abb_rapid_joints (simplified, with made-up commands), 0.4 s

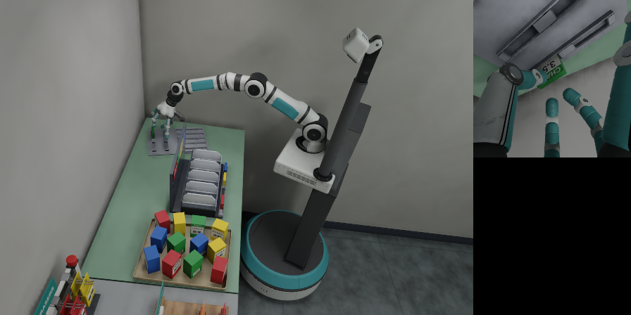R joints -11 60 53 17 45 -38, 847 200 94, 33 27 -90, 71 56 43, 30, tips 0 -23 146, 111 -36 131, 14 19 147, -14 19 146, -111 -36 131. Torso joints 683. Base. Camera -79 1442 1228, 26 -71 -65, -89 -44 13
MoveAbsJ [-10.5,59.6,53.3,16.9,45.4,-37.7], v10, fine, tool0;
g_MoveTo 30.5;
Set_thumb [0.0,-23.2,146.3];
Set_index [111.3,-36.1,130.7];
Set_middle [13.6,18.8,146.6];
Set_ring [-13.8,18.8,146.5];
Set_little [-111.2,-36.4,130.7];
Set_torso [682.5];
Set_base [0.0,0.0,0.0];

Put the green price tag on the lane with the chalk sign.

MoveAbsJ [-10.7,64.1,47.2,16.5,46.4,-37.0], v80, fine, tool0;
g_MoveTo 30.6;
Set_thumb [0.0,-23.0,146.4];
Set_index [112.9,-36.5,129.1];
Set_middle [13.6,18.9,146.6];
Set_ring [-13.8,18.9,146.4];
Set_little [-113.0,-36.4,128.5];
Set_base [-0.1,0.1,0.0];
